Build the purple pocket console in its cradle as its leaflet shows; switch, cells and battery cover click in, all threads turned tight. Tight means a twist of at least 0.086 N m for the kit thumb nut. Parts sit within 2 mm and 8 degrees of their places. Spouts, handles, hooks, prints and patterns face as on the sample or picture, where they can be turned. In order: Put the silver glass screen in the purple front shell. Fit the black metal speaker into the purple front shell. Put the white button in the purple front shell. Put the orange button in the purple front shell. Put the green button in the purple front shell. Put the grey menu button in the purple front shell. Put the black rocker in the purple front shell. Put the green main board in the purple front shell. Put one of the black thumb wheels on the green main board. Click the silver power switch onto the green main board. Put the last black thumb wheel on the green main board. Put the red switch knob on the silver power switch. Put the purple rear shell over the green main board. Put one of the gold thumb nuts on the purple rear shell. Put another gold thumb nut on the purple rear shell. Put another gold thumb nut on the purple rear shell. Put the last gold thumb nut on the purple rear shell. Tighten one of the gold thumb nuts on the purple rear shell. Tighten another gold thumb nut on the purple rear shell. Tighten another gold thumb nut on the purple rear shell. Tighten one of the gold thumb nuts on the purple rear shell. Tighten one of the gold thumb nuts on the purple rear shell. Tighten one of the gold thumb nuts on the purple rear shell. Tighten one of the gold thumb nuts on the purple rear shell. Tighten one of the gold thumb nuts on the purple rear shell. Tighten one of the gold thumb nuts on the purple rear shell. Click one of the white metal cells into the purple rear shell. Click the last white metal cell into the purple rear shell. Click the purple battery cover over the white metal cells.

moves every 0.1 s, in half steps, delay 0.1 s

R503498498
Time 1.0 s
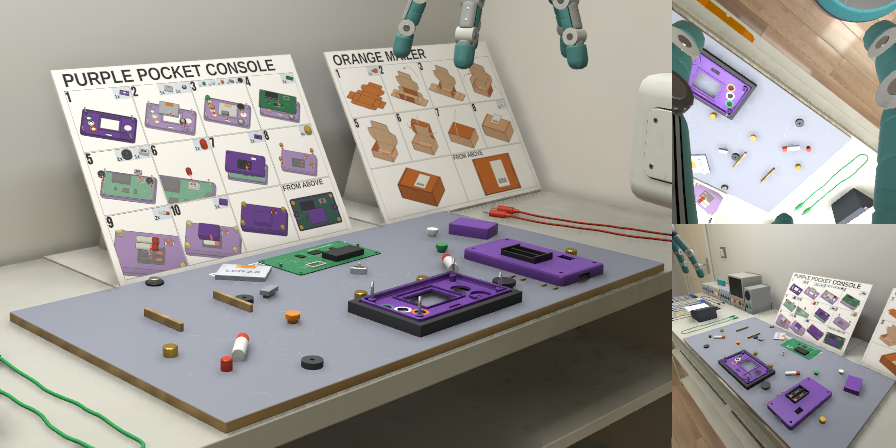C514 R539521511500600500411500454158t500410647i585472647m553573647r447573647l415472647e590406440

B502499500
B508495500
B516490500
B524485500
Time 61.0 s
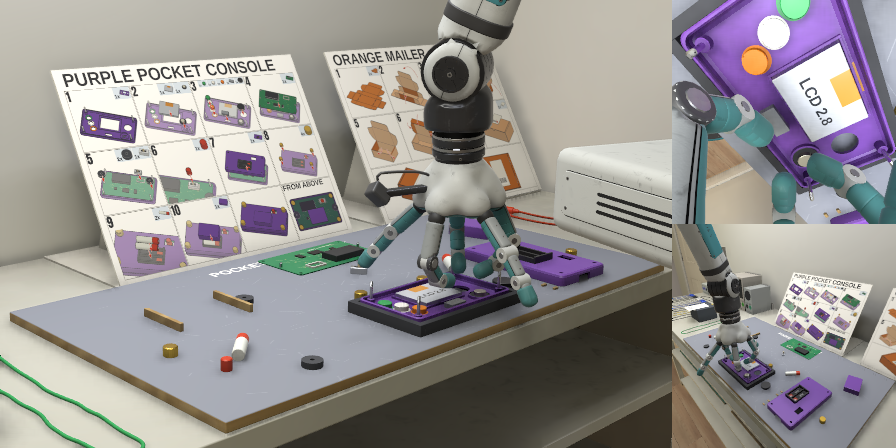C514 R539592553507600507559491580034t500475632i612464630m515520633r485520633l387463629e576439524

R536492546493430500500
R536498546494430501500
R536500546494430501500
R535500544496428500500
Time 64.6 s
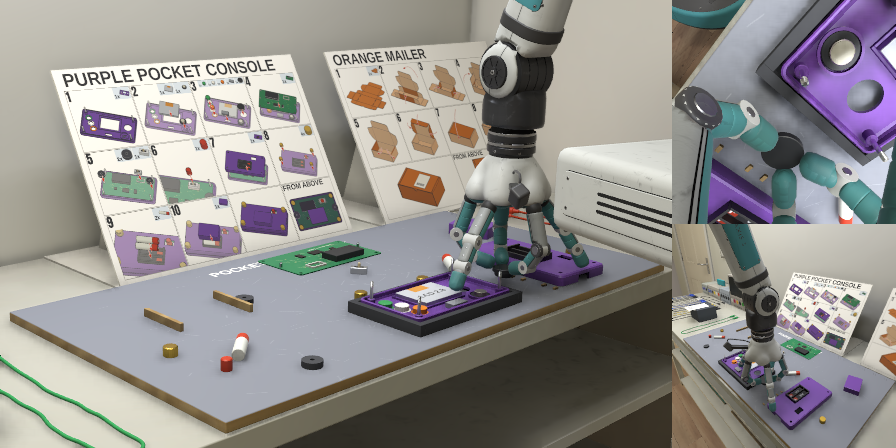C514 R555595575500600500443500582024t500479632i605466635m511516632r488516633l397466637e583442539

R456474475498428504500
R449488471498414504500
R452504473499420506500
R466522479499440506500
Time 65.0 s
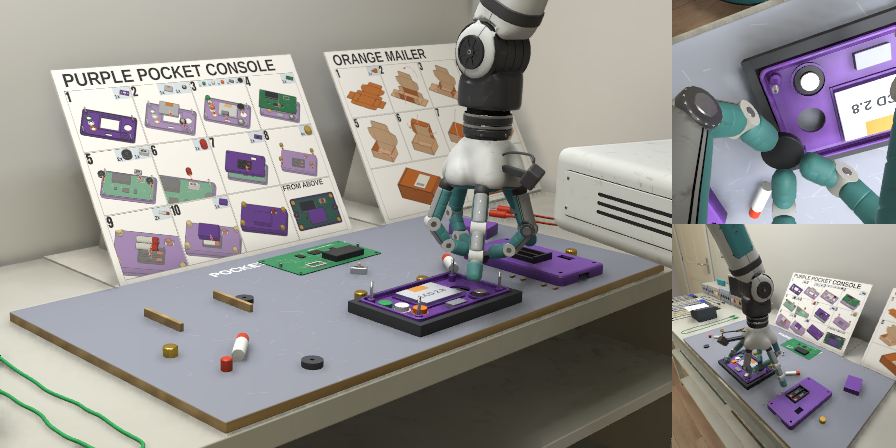C514 R545590570498600498408499540024t500479632i603467637m511516632r488516633l398467638e583440534

R480530487498462504500
R492526495499482503500
R499518498
hold
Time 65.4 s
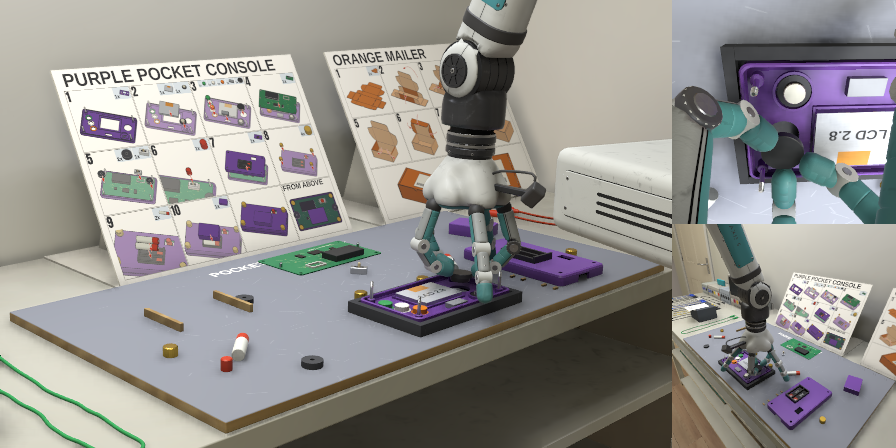C514 R541596568497600496401497516024t500479632i603467638m511516632r488516633l398467638e577443536

hold
hold
R503502498
R503508498
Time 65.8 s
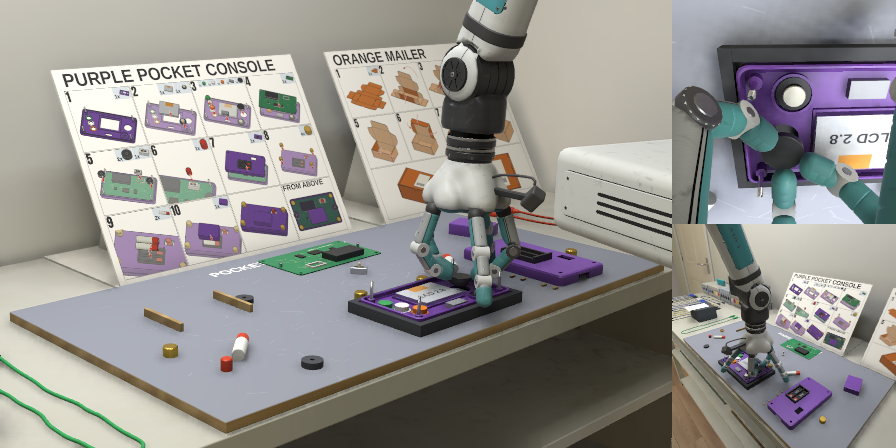C514 R541597567496600497401497517024t500479632i603467638m511516632r488516633l398467638e577444537

R502510499
R503506501
R503502501
R502500499
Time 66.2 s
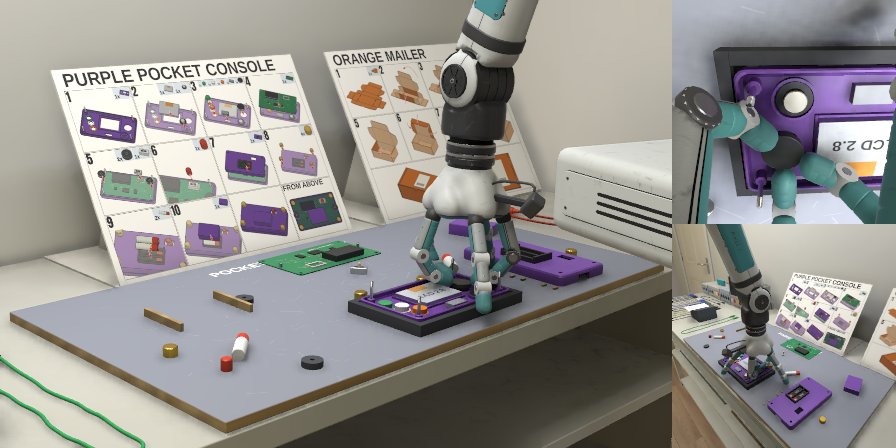C514 R541599567496600496401497517024t500479632i603467638m511516632r488516633l398467638e575445538

hold
hold
Ri499500500m500499500r501499500
Rt500501500
Rt500499500i501500500m500501500r499500500
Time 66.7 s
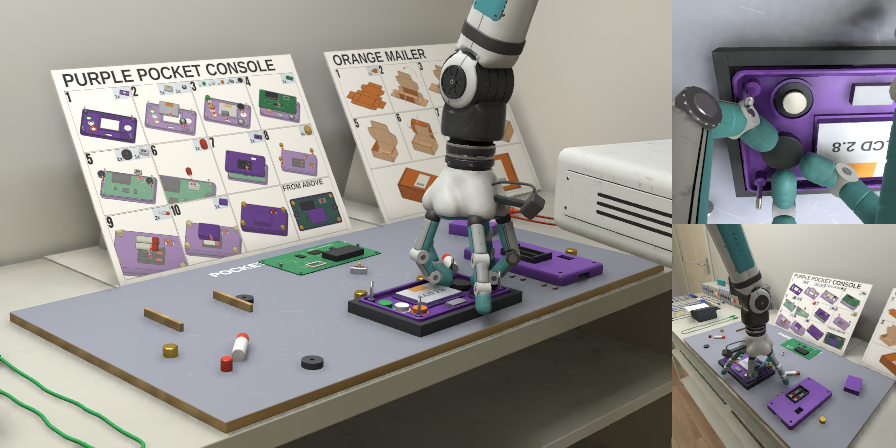C514 R540599567496600497401497517024t500479632i602467638m511516632r488516633l398467638e575445538

Ri501500500m500501500r499501500
Rt500498500m501501500
Ri503499497m502502500r499502500l496499497
Ri506498495m502502500l493498495
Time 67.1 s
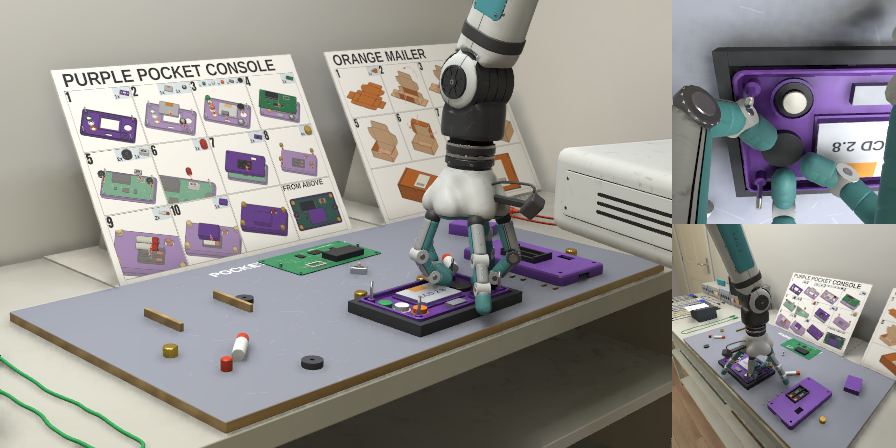C514 R540599567496600497401497517026t500478633i603467638m511516632r488517633l398467638e575445538

Rl494498495
hold
R503496501
R503492501
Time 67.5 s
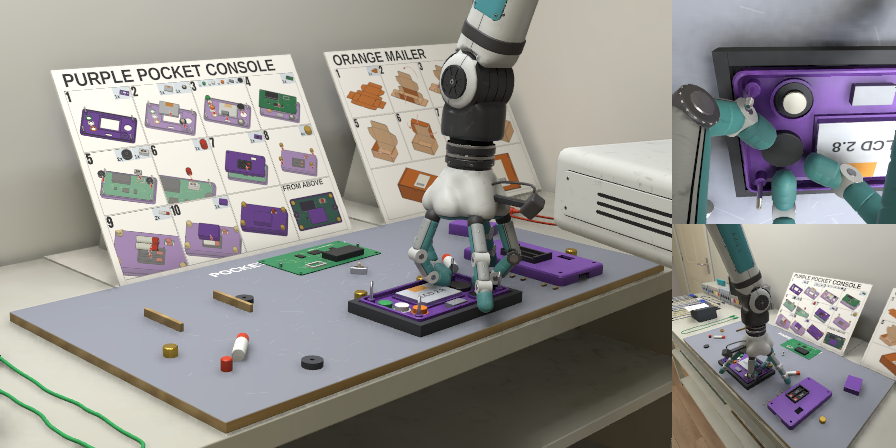C514 R540599567496600497401497517029t500477633i608465633m513518632r487518633l392465634e575445538

R503484498i502499498l498499498
R503480498i503499497l497499497
R502484499i503499497l496499497
R502488499i503499498l497499498
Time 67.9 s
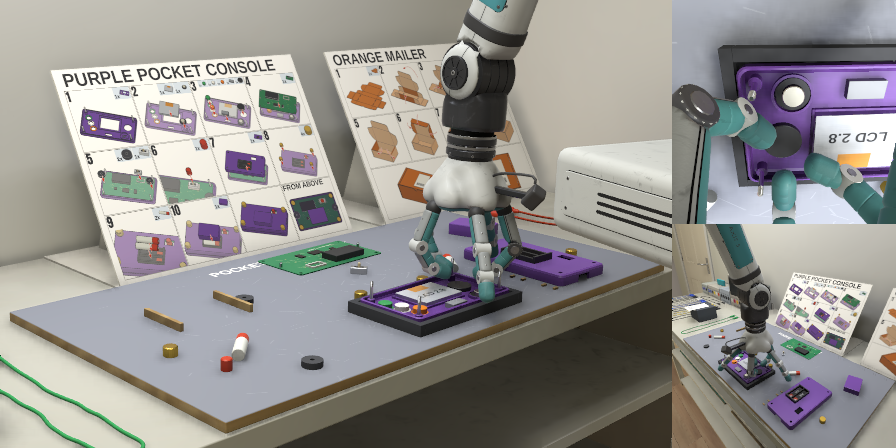C514 R541596567496600497401497517029t500477633i610464631m513518632r487518633l390464631e577443536

hold
hold
hold
R497490507500504500500t500497500m502503500r498503500l500500499
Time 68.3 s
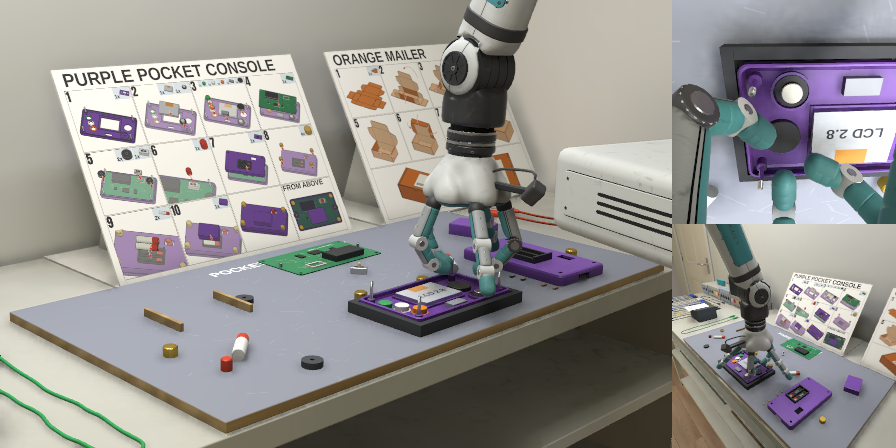C514 R541595567496600497401497517029t500477633i613463629m513518632r487518633l387464630e578443536

R486480516500508500500t500496500m503504500r497504500l500500499
R465472538499516498500t500496500
R442470562501528497500
R425480580501536497500l499500500
